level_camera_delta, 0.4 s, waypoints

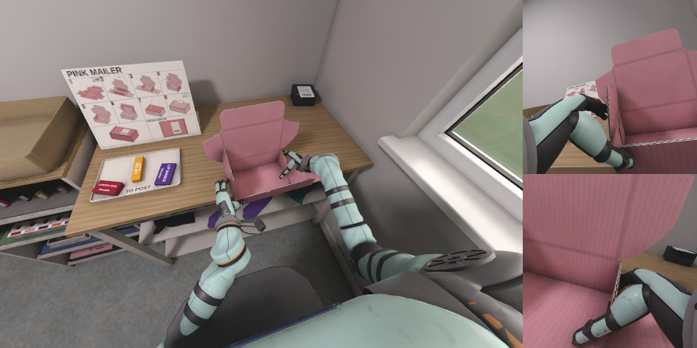R 96 557 454, -60 80 0, -17 -13 98, 81, tips 24 -12 103, 17 90 104, 3 87 106. L -73 485 286, 19 62 76, 61 53 -59, 69, tips 12 2 104, 18 -79 105, 3 -79 105. Base. Camera 1369, 3 80 60, 100 -3 0

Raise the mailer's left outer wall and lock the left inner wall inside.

R498507500502500500492t489512504i500494502m500501500 L498499509500500500496t502497501i500499500m500501500 B499500500
